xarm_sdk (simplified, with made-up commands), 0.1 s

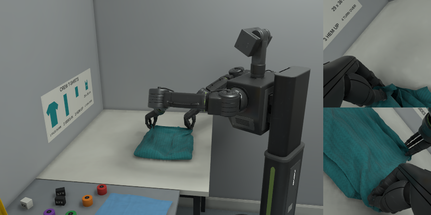R 427 9 52, -7 -8 -99, 67 73 -10, 0, tips 12 37 104, 18 39 105, 5 43 106, -10 38 102, -23 40 92. L 613 139 52, 4 1 -100, -94 -33 -4, 0, tips 13 -33 105, 18 -45 106, 3 -43 106, -10 -38 102, -23 -40 92. Base. Camera -593 1302 775, 65 -68 -34, -73 -69 -3
right.set_servo_cartesian([426.9, 8.8, 52.2, -174.0, 0.0, 137.5])
right.set_gripper_position(0)
right.move_thumb(12.3, 36.7, 104.2)
right.move_index(17.8, 39.2, 104.5)
right.move_middle(4.9, 42.7, 105.7)
right.move_ring(-10.5, 38.2, 102.3)
right.move_little(-22.8, 40.2, 92.0)
left.set_servo_cartesian([612.7, 138.5, 52.2, -177.8, -0.2, -70.7])
left.set_gripper_position(0)
left.move_thumb(12.9, -32.9, 105.4)
left.move_index(17.5, -44.7, 106.2)
left.move_middle(3.0, -42.6, 105.7)
left.move_ring(-10.4, -38.2, 102.2)
left.move_little(-23.1, -39.7, 91.9)
base.move(0.0, 0.0, 0.0)

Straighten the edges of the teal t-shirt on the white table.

right.set_servo_cartesian([427.7, 6.6, 52.3, -174.1, -0.1, 137.7])
right.move_thumb(17.7, 68.5, 85.3)
right.move_index(15.6, 22.4, 95.6)
right.move_middle(4.1, 31.3, 99.6)
right.move_little(-22.6, 40.9, 92.0)
left.set_servo_cartesian([616.0, 138.4, 52.4, -177.7, -0.3, -70.7])
left.move_thumb(17.5, -69.3, 84.7)
left.move_index(15.8, -22.1, 95.0)
left.move_middle(3.8, -33.6, 100.2)
left.move_ring(-10.4, -38.0, 102.1)
left.move_little(-23.0, -39.6, 91.9)
